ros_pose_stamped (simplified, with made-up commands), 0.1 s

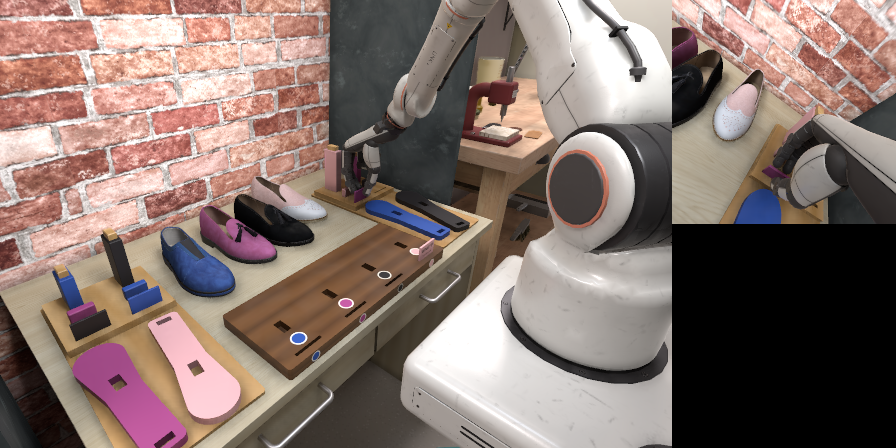R 666 -337 58, -1 1 -100, 100 1 -1, 15, tips 22 48 177, 34 84 179, 9 85 178, -14 57 94, -30 55 85. Base. Camera 28 453 495, 60 -64 -48, -73 -68 0
pose: {position: {x: 0.6661, y: -0.3366, z: 0.0577}, orientation: {x: -0.705, y: -0.709, z: 0.001, w: 0.007}}
gripper: {position: 0.0151}
thumb: {thumb_x: 0.0218, thumb_y: 0.0482, thumb_z: 0.1770}
index: {index_x: 0.0341, index_y: 0.0842, index_z: 0.1787}
middle: {middle_x: 0.0092, middle_y: 0.0850, middle_z: 0.1782}
ring: {ring_x: -0.0139, ring_y: 0.0575, ring_z: 0.0937}
little: {little_x: -0.0300, little_y: 0.0550, little_z: 0.0848}
base: {forward: 0.0000, left: 0.0000, turn_left: 0.000}

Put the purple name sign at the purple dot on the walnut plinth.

pose: {position: {x: 0.6662, y: -0.3367, z: 0.0524}, orientation: {x: -0.706, y: -0.709, z: 0.000, w: 0.006}}
gripper: {position: 0.0046}
thumb: {thumb_x: 0.0218, thumb_y: 0.0532, thumb_z: 0.1765}
index: {index_x: 0.0341, index_y: 0.0766, index_z: 0.1783}
middle: {middle_x: 0.0092, middle_y: 0.0789, middle_z: 0.1778}
ring: {ring_x: -0.0139, ring_y: 0.0575, ring_z: 0.0936}
little: {little_x: -0.0296, little_y: 0.0550, little_z: 0.0850}
base: {forward: -0.0001, left: -0.0001, turn_left: 0.000}
